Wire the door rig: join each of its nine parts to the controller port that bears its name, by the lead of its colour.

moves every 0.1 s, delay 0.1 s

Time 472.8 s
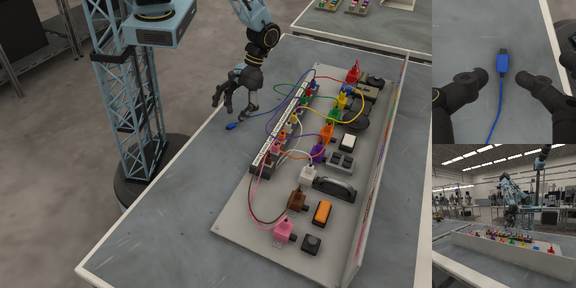C544 R516678477471593475435500576033t500468676i530593675m500525678r470592675e473517478

R496518497t500502500i500517488m500501500r500518488
R498517499t500503500i500504496m500499500r500505496
R499513499i500503497m500505501r500504497
R499509500
R500506500i500501499
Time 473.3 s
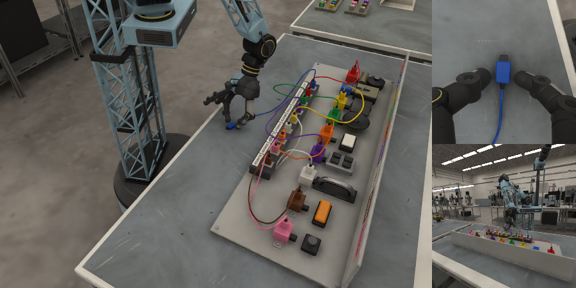C544 R514686476472593475435501576029t500472675i530624657m500524678r470624657e476523474

hold
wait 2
R500501500t500499501m500501501
R500502500e498503496
hold
hold
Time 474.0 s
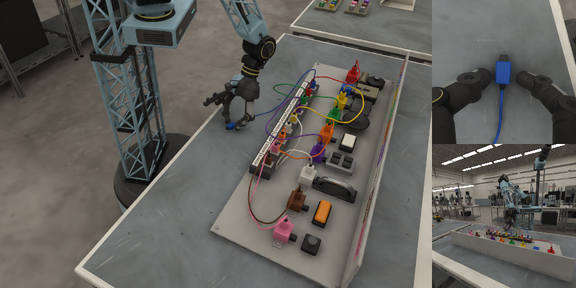C544 R514687476472593474435501576030t500472676i530624657m500525678r470625657e476524473

hold
Rt500503500m500497500
Rt500505500m500495500
hold
Rt500505500m500495500
Rt500505500m500495500
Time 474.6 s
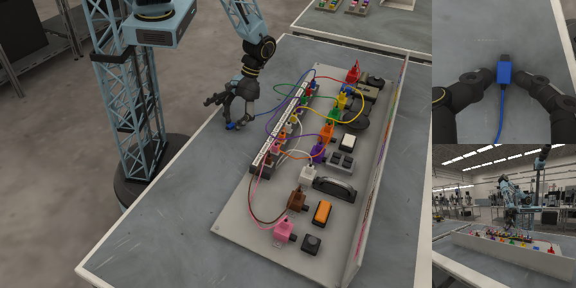C544 R514687476473593474435502576023t500475676i530624657m500521678r470625657e476524473

Rt500505500m500495500
Rt500506500m500495500
Rt500506500m500499500
Rt500505498i500499501m500494498r500498502
Rt500509496i500497503m500487494r500493506
Rt500513494i500493505m500480491
